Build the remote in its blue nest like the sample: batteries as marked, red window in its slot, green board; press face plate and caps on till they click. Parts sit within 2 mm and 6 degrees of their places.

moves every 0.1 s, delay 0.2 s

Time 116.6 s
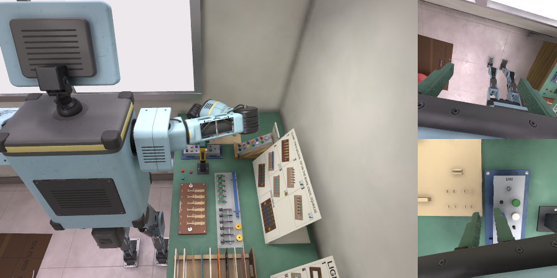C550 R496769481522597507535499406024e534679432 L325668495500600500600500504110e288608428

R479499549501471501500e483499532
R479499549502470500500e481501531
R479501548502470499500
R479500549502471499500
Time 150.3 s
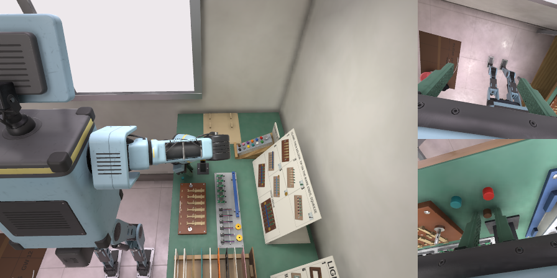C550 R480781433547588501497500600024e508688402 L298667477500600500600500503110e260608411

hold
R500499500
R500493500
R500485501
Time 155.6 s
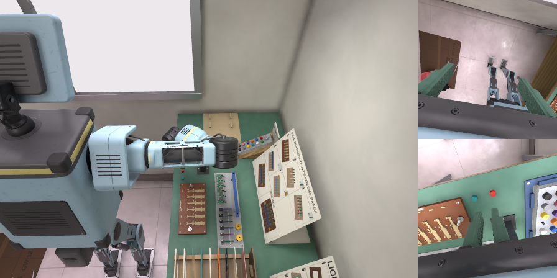C550 R469766427507600501497499600016e513671383 L298667477500600500600500503110e260608411

R499518495500500503500
R500510499
R500503500
R500500500
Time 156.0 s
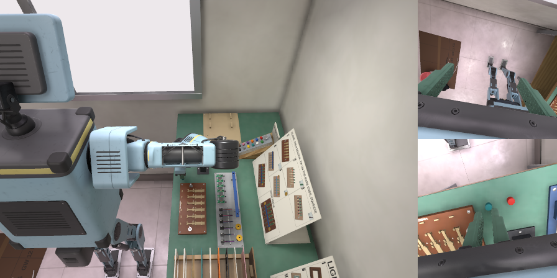C550 R469774423500600500497500600016e513672383 L298668477500600500600500503110e260608411

hold
R500501500500500500508
R499508501
R499515502
R499516502
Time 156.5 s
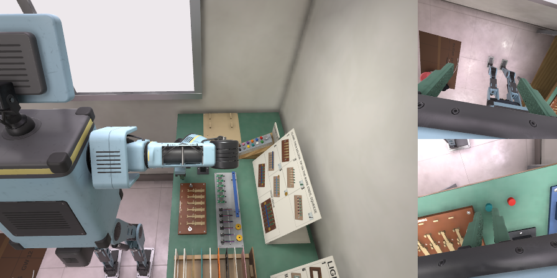C550 R469775423500600500497500600024e513673384 L298667477500600500600500503110e260608411

R499514501
R499509500
R500505500
R500503500
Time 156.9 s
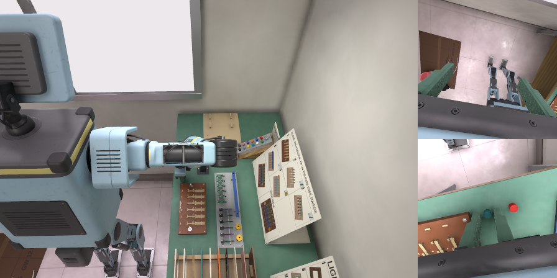C550 R468781424500600500497500600024e513677387 L298668477500600500600500503110e260608411

R500503500
R500502500
hold
hold
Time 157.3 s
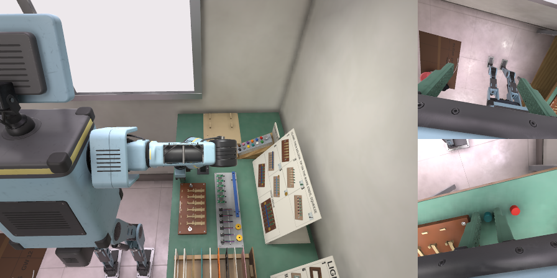C550 R468782424500600500497500600024e513677388 L298667477500600500600500503110e260608411

R500500500
hold
R500499500
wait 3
R500500500500500500476
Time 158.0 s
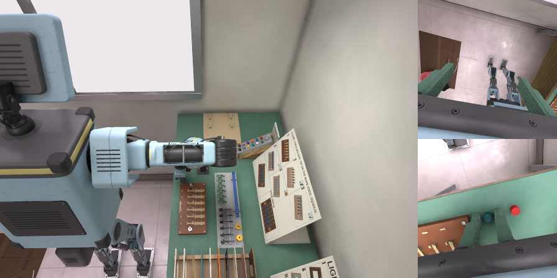C550 R468782424500600500497500600024e513677388 L298667477500600500600500503110e260608411

hold
hold
hold
R500497500
R500490500
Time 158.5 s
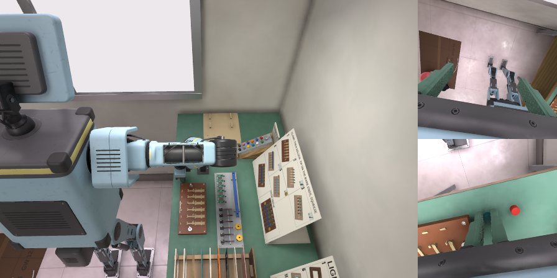C550 R468782424500600500497500600013e513677388 L298667477500600500600500503110e260608411

R500479501
R500466502
R499459510
R496458522
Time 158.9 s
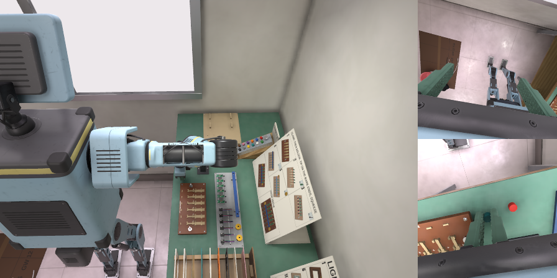C550 R468776424500600500497500600013e513672384 L298667477500600500600500503110e260608411

R493468535
R491482547
R491494553
R492498555e492517543
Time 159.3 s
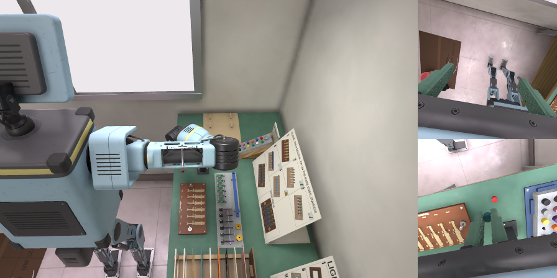C550 R466760438500600500497500600013e513673388 L298667477500600500600500503110e260608411

R501499551
R519499544
R536501528
R548502512
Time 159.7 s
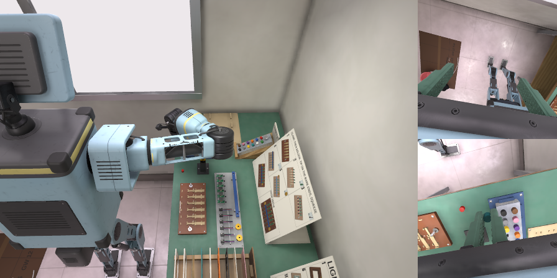C550 R465759458500600500497500600013e510679403 L298667477500600500600500503110e260608411

R550507500
R544514496
R530518497
R515519498
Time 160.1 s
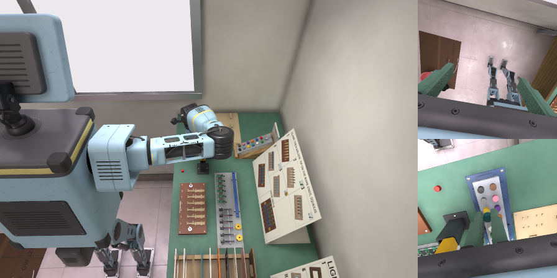C550 R487762463500600500497500600013e511677397 L298667477500600500600500503110e260608411

R504513500
R501506500
hold
hold
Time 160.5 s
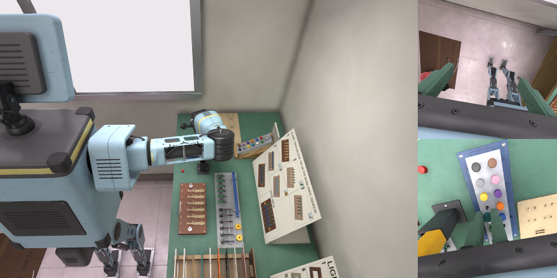C550 R491768462500600500497500600013e511678398 L298668477500600500600500503110e260608411

hold
R499506499
R498512498
R498512499
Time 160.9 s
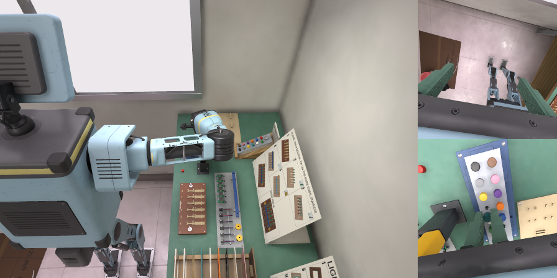C550 R491769462500600500497500600013e511678398 L298667477500600500600500503110e260608411

R499509500
R500507500
R500506500
R500506500
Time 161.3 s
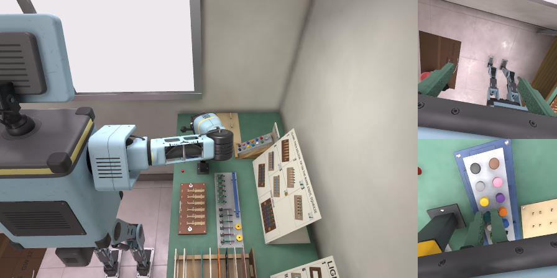C550 R490773462500600500497500600013e510680399 L298667477500600500600500503110e260608411

R500506500
R500506500
R500506499
R500503499
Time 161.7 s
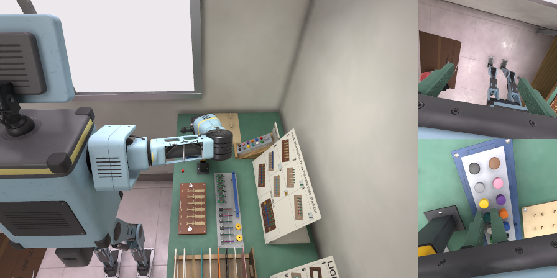C550 R490775462500600500497500600013e510681400 L298667477500600500600500503110e260608411

R500501499
R500500499
hold
hold
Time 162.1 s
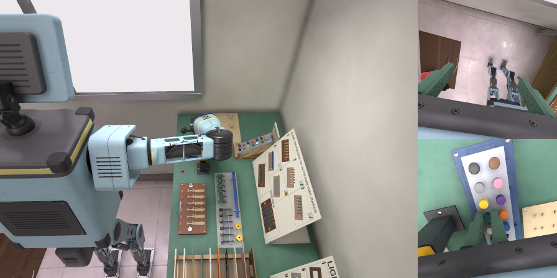C550 R490775462500600500497500600013e510681400 L298668477500600500600500503110e260608411

hold
R500500500500500500510
R500500500500500500503
R500498500
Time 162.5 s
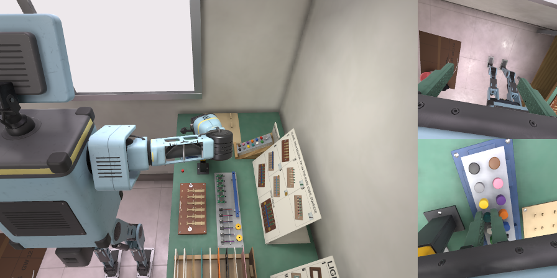C550 R490775462500600500497500600021e510681400 L298667477500600500600500503110e260608411

R500490500
R497483501
R481485507500500498500
R463492514500500496500e493507523
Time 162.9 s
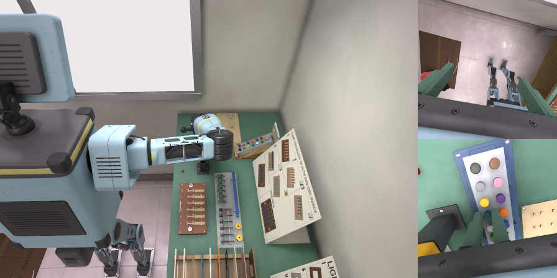C550 R489770462501600501497500600016e511679398 L298667477500600500600500503110e260608411

R452496517499500494500e489510532
R450498511500500493500e487512533
R460500489500500492500
R474501466500500492500
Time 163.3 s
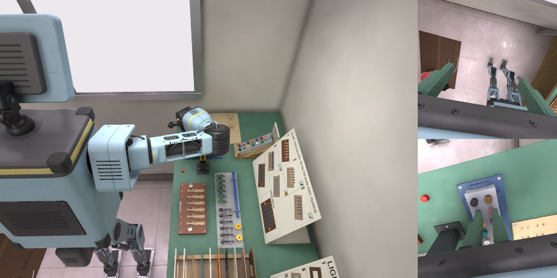C550 R471769468509600501497500600016e506683410 L298667477500600500600500503110e260608411

R489500453501500493500
R500502448500500493500
R504505450499500493500
R504508457499500494500
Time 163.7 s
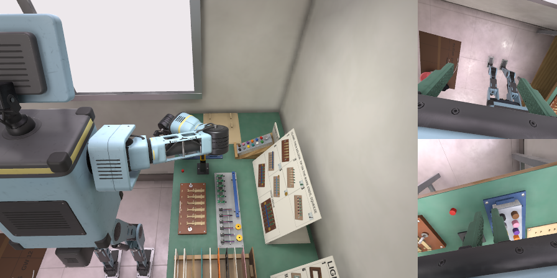C550 R465769449520598501497499600016e508684405 L298667477500600500600500503110e260608411

R503511471
R502511484500500499500
R501508493
hold
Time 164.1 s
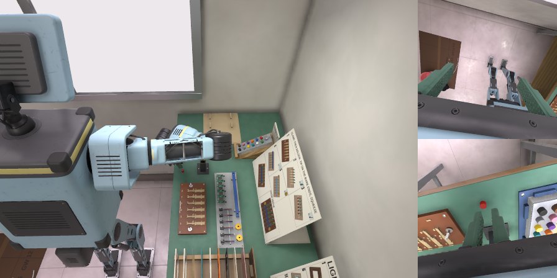C550 R467773436526597501497500600016e510684400 L298667477500600500600500503110e260608411

hold
hold
R502507500500500500508
R505515499
R505517499
